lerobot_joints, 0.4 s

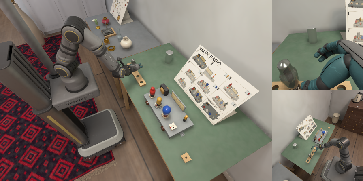R joints 36 25 10 133 -69 -46 84, 483 -16 137, 23 73 -64, 95 -30 0, 56, tips 13 5 104, 20 74 105, 5 74 105. Torso joints 584. Base. Camera 220 -697 835, 21 55 -81, 91 -42 -5
{"j1.pos": 36.4, "j2.pos": 25.5, "j3.pos": 9.9, "j4.pos": 133.1, "j5.pos": -69.3, "j6.pos": -45.8, "j7.pos": 84.4, "grip.pos": 70, "thumb_x.pos": 13.1, "thumb_y.pos": 5.1, "thumb_z.pos": 104.1, "index_x.pos": 20.3, "index_y.pos": 73.6, "index_z.pos": 105.0, "middle_x.pos": 5.1, "middle_y.pos": 74.0, "middle_z.pos": 105.3, "t1.pos": 584.0, "forward.pos": 0.0, "left.pos": 0.0, "turn_left.pos": 0.0}

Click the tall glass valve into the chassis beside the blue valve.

{"j1.pos": 33.0, "j2.pos": 28.7, "j3.pos": 12.1, "j4.pos": 130.4, "j5.pos": -69.0, "j6.pos": -44.4, "j7.pos": 82.6, "grip.pos": 69, "thumb_x.pos": 13.1, "thumb_y.pos": 5.4, "thumb_z.pos": 104.1, "index_x.pos": 20.3, "index_y.pos": 73.9, "index_z.pos": 105.0, "middle_x.pos": 4.8, "middle_y.pos": 73.6, "middle_z.pos": 105.3, "t1.pos": 584.0, "forward.pos": 0.0, "left.pos": 0.0, "turn_left.pos": 0.0}
